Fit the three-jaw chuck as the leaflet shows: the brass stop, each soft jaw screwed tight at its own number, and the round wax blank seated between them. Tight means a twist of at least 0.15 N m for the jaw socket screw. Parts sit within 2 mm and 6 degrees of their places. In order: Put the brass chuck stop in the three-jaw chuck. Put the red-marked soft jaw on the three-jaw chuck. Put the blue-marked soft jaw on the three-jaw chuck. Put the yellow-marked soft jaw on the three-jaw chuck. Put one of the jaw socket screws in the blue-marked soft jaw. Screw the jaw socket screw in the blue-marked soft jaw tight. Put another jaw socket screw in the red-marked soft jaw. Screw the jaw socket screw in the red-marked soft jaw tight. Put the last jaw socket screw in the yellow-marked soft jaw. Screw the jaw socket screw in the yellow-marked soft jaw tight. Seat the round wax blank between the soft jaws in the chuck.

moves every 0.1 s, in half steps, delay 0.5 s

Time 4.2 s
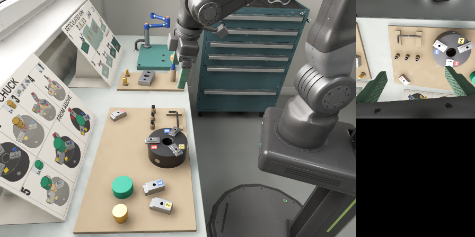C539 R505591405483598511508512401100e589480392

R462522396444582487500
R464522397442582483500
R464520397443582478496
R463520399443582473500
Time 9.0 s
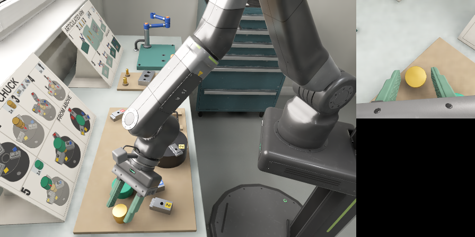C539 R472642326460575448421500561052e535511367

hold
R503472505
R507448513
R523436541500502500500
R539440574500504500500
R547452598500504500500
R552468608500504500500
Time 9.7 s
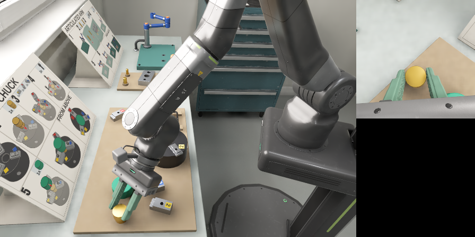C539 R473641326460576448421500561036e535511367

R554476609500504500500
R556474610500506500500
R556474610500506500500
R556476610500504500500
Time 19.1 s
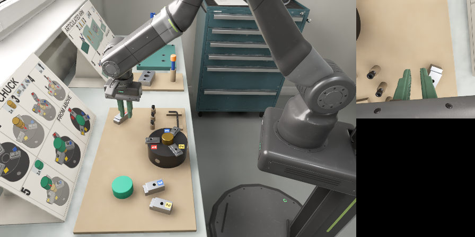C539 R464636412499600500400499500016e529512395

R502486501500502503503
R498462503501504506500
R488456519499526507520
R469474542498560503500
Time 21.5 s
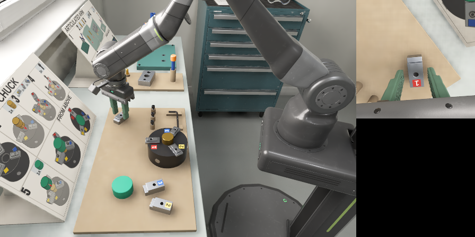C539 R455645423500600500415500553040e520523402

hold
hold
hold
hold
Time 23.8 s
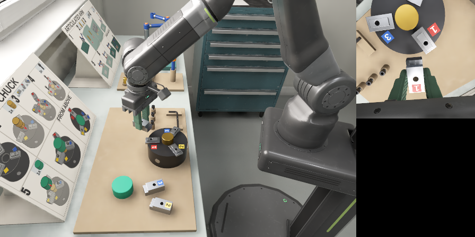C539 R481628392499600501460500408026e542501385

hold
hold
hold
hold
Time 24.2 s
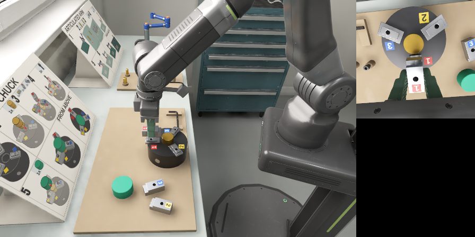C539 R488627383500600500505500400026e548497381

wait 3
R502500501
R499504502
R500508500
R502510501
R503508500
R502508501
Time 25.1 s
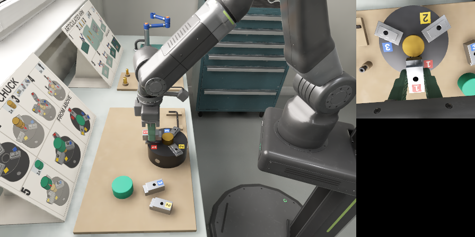C539 R488630383500600500507500400026e546499380

hold
R502498501
hold
hold
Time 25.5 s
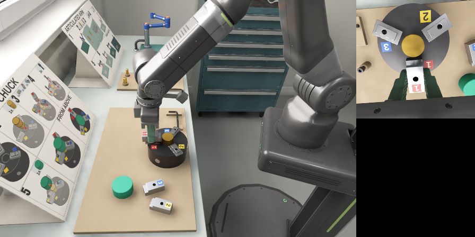C539 R488631383500600500507500400026e545500380

R502498501500500500511
hold
hold
hold
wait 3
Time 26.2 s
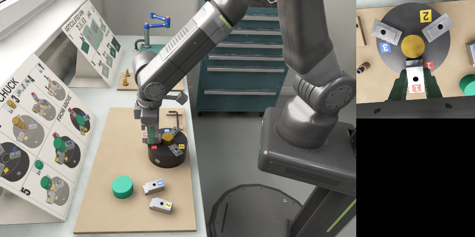C539 R488632383500600500507500400026e544500380

hold
R502472501498500506500
R502448494494498513506
R514450466482490529500
R529472434472484542513
R543498414476480550500
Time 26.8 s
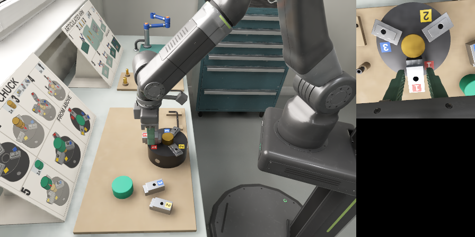C539 R488632383500600500507500400037e544500380

R549520406483476550505
R544526422492480542500
R533520445502486532500
R527516453505488527500
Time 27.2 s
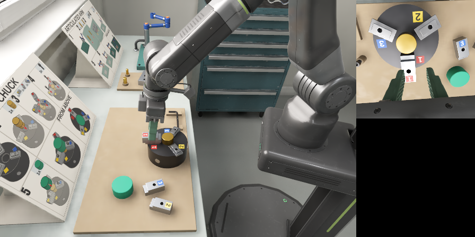C539 R489624378485598491512493401044e553494381

R519518459507490521500
R506524469507494513500
R496524479507496508500
hold
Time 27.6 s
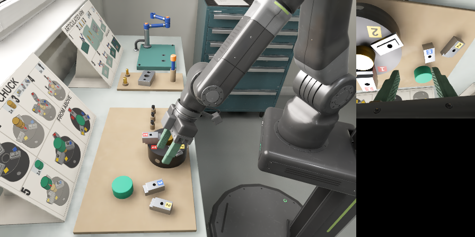C539 R498628361457587478529490405055e561491375

R501502498
hold
hold
R488516496500500500489
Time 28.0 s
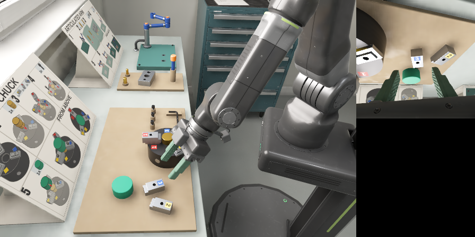C539 R501633353447582479536499407055e559494367

R475534490500500500485
R470544486
R473540489
R478534493500500500500
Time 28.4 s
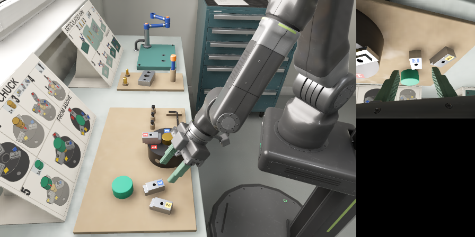C539 R500634353446582479536500407055e557495365

R481528495
R490516497
hold
hold
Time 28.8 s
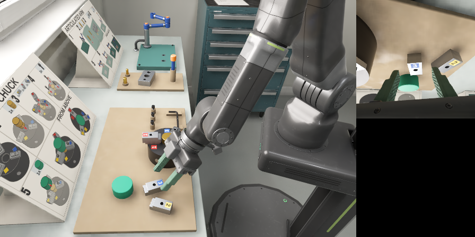C539 R495641350446582479536500407052e551501360

R503498502500500500476
hold
hold
hold
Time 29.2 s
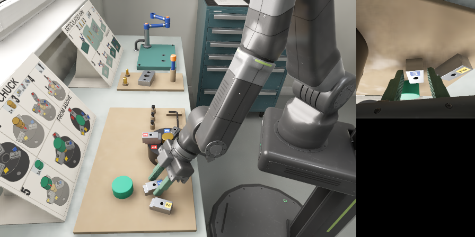C539 R492646349447582479536500407040e544507357

hold
hold
hold
hold
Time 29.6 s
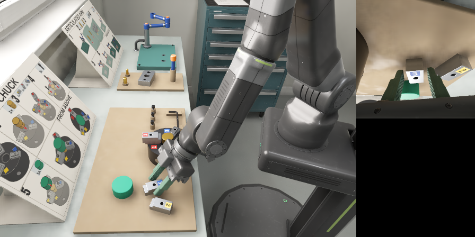C539 R492646349447582479536500407035e545507357

R500472503
R502444507500498500500
R509416517500492500500
R511408531500486500500
R511432537501484498500e554450571
R511466531501486498500
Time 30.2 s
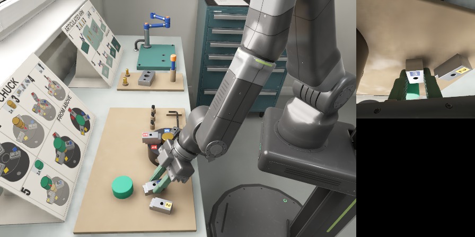C539 R492646349447582479536500407026e545507357

R507482523498488499500
R507486526498486499500
R509484527499486502500
R509484527499488502500
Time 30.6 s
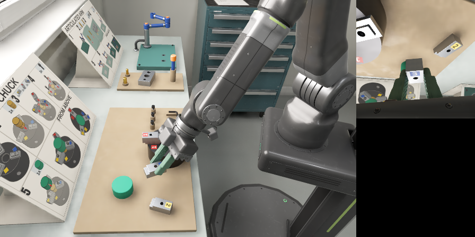C539 R493629354448582476543501410026e557495368

R509484530500486500500
R517482556501474498500
R527482588500460500500
R533482610500452500500
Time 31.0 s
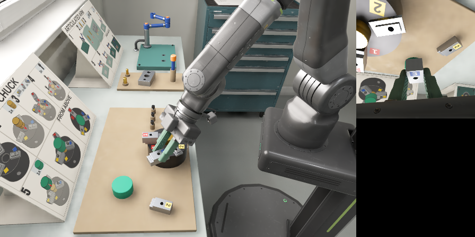C539 R495625359451582471552500414026e561490378

R534484611500448500500
R531504596500456500500
R525528575500466500500
R515544545501478498500
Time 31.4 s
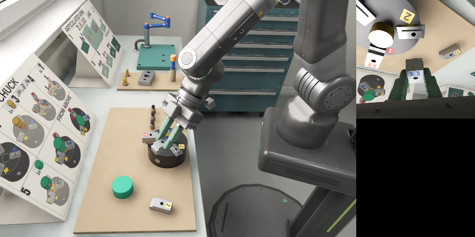C539 R498621369457582463565500424026e564488386

R506546518
R503530502
hold
hold
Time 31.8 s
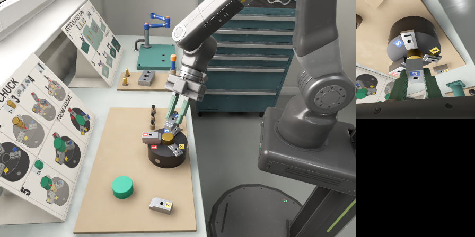C539 R504620391471582450586500449026e563488401

hold
hold
hold
R501500498
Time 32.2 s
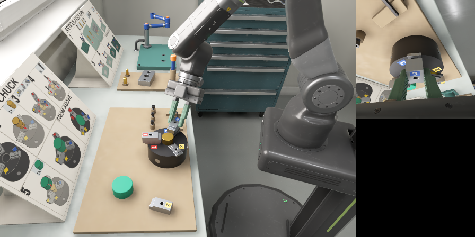C539 R505628395475582449590500455026e554493407

hold
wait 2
R501500498
R501504498
R502508501
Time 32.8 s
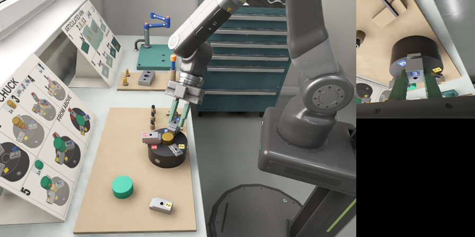C539 R505628395475582449589500455026e554493407

R502510501
R503510500
R501508498
R503506500
R502502501
R502500501
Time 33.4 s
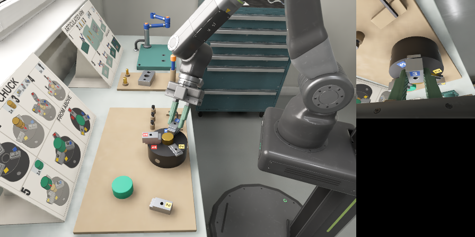C539 R505629394475582449589500455026e553494407

hold
hold
R503500500500500500511
hold
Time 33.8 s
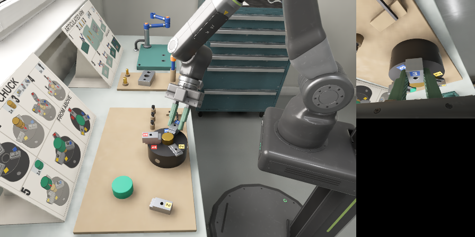C539 R505631394475582449589500455026e551495408

hold
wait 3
R503474502503498505500
R506454499508492509503
R510464472524470501500
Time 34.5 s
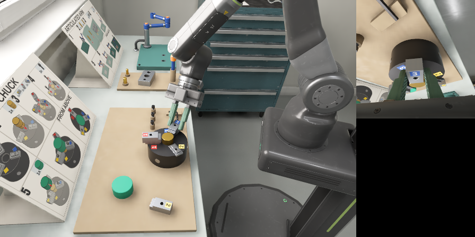C539 R505631395475582449589500455037e551495408

R509490443543444491503
R504506421560426489500
R503508416569420493500
R502506417570420502500
R500504419568422511505
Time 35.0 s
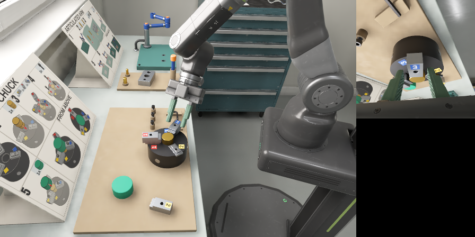C539 R506626395473583450590504458040e556492406

R500502419564426520500
R497500416556428526503
R501500414545428530500
R504500411535430533503
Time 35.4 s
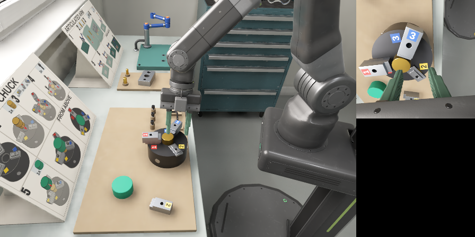C539 R507626380497598480600504508043e559490386

R508500409522434533500
R509500408512440530500
R506510418504448524500
R499520433500460516500
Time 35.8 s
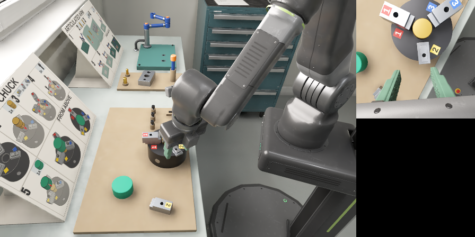C539 R507627362484596523580499560051e563493364

R489534466498478506500
R481538492500494500503
R482526506
hold
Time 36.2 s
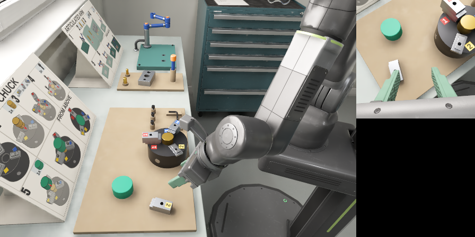C539 R508627342450583525543499590054e567496352

R499498504
hold
hold
hold
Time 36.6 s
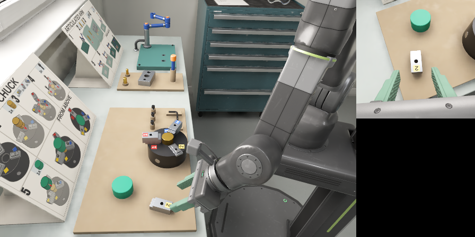C539 R507633333441579515525500597054e561501347

hold
hold
R500498503
hold
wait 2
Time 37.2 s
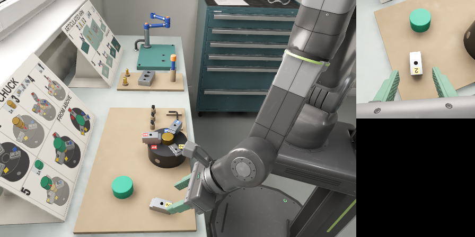C539 R506634333441579516526500597057e560502347

R488516506500500500488
R473534509500500500483
R467544510
R470540509
R474534510
R481528508
R489516504
hold
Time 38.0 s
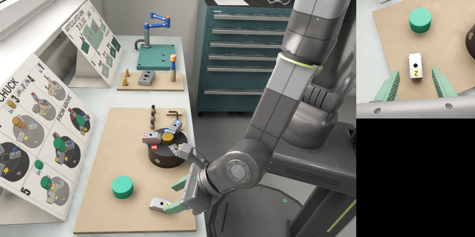C539 R503637334441579516526500597045e555505346

hold
R503498502500500500476
hold
hold
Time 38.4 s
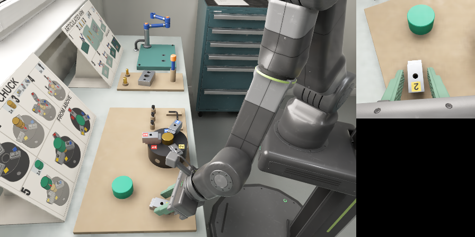C539 R497645336441579516526500597040e547512345

hold
hold
hold
hold
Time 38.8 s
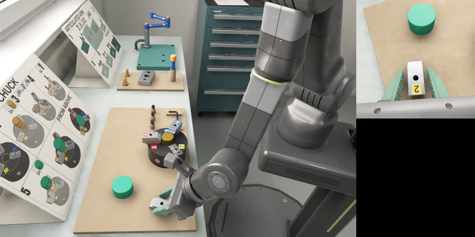C539 R496646336441579516526500597040e546512345

hold
R503476510500504500500
R506452525500512500500
R513440561500532500500
R521442596500550500500
R528444616502560501500
R530442620502564501500
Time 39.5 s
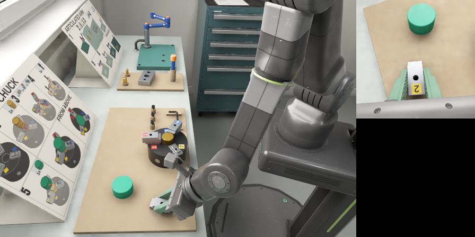C539 R497646336441579516526500597026e546512345

R531446616503562500500
R528458604501554498500
R518492568501536498500
R508520532502518501500
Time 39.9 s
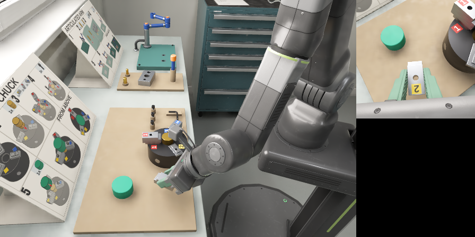C539 R499634351448580530550500587026e554503351

R503524510
R502508504500502500500
hold
R502498501500500500500
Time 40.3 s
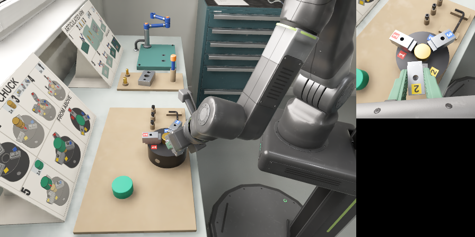C539 R505624373464580548580500559026e560495360

R502500501
R502504501
R502506501500502500500
R502508501
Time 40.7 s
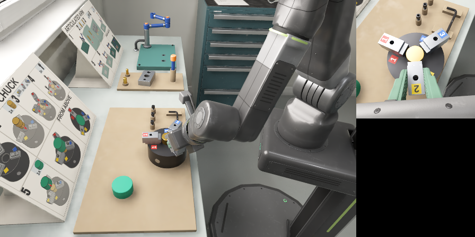C539 R505628375467580551583500555026e557498359

R502510501
R502510501
R502508501
hold
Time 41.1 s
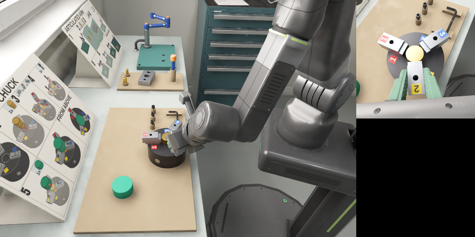C539 R505629375467579551583499555026e557498359

R502500501
R502498501
hold
hold
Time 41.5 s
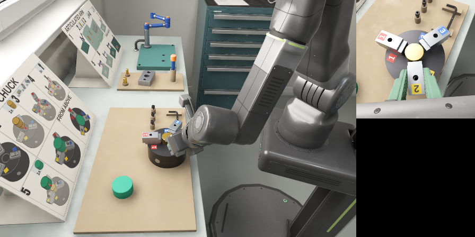C539 R506631375467579551584499555026e555499358

R502500501500500500511
hold
hold
hold
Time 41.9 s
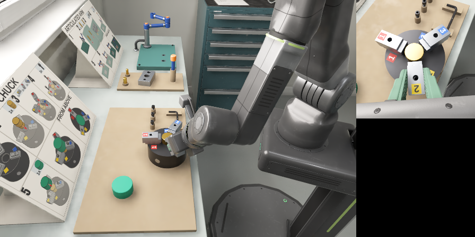C539 R506631375467579551584499555026e555500358

hold
hold
hold
hold
R502474497496498505500
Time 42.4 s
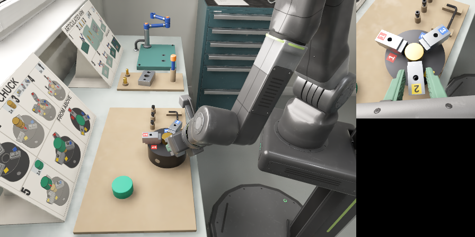C539 R506631375467579551584499555037e555500358

R502450497494498508500
R496446518491502498500
R485458544491506485500
R470482570487508474500
R463504585482510465500
R460514593473508466500
R459514590465506473500
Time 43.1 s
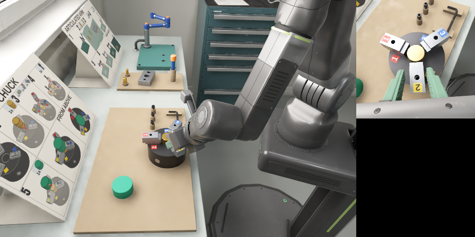C539 R506626374464580549583503556037e559496360

R458512589461502482500
R456514585459498491500
R460522573462494496500
R468532556470494499500
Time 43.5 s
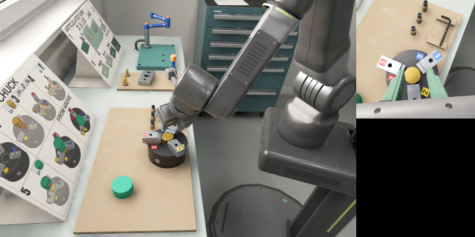C539 R500621387482589542586494551037e559493372

R482542532482496496500
R497544513492498494500
R503528502
R503508500
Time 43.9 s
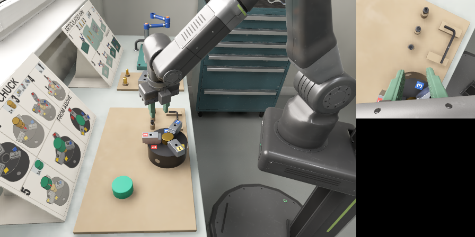C539 R490625406496599516586495551037e550495388

hold
hold
hold
hold
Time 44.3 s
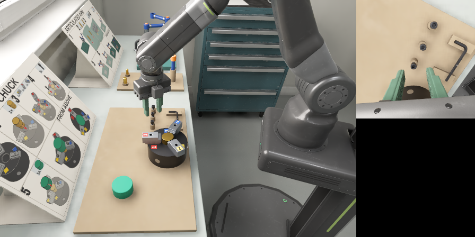C539 R486633414499600500584500554037e541501396

hold
hold
R503498500
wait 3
R498516496500500500490
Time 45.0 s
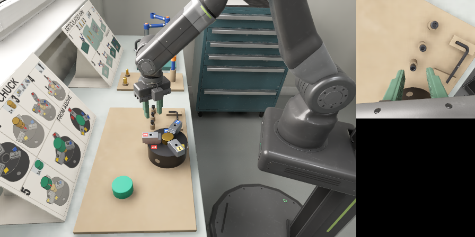C539 R486634414500600500584500554037e540502396

R495530493500500500488
R497536495
R500530497
R501516498
R502504501
hold
R502498501500500500475
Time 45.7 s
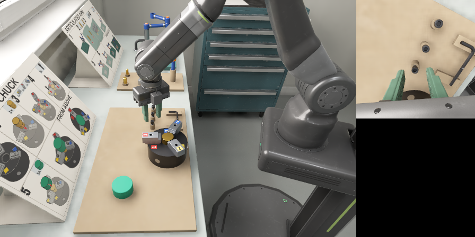C539 R485639413500600500584500554037e537504396

hold
hold
R503500500
hold
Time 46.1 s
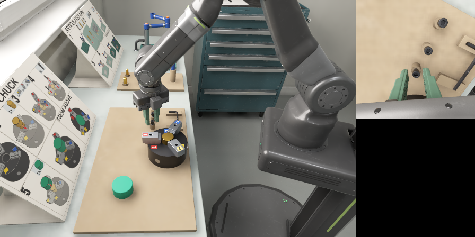C539 R485642413500600500584500554025e534507396

hold
R503476500
R505450497500498500500
R523430480500482500500
